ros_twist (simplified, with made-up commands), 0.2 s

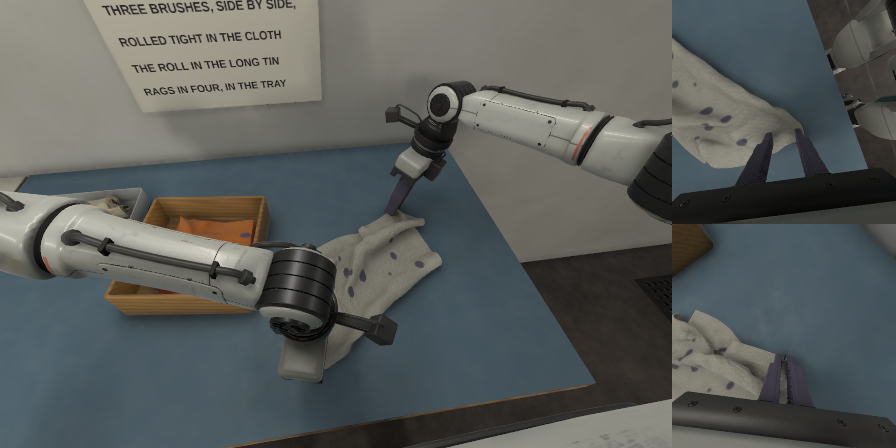R 585 -224 21, 5 23 -97, 66 -74 -14, 10. L 314 -13 18, 13 -4 -99, -95 29 -14, 40. Base. Head -10 50. Camera 146 -14 519, 63 -11 -76, -18 -98 0

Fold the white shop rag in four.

right_twist: {linear: {x: -0.010, y: -0.030, z: 0.013}, angular: {x: 0.41, y: -0.08, z: 0.04}}
right_gripper: {position: 0.008}
left_twist: {linear: {x: 0.005, y: -0.001, z: 0.051}, angular: {x: 0.00, y: 0.00, z: 0.00}}
left_gripper: {position: 0.040}
cmd_vel: {linear: {x: 0.000, y: 0.000}, angular: {z: 0.00}}
head: {pan: 0.00, tilt: 0.00}
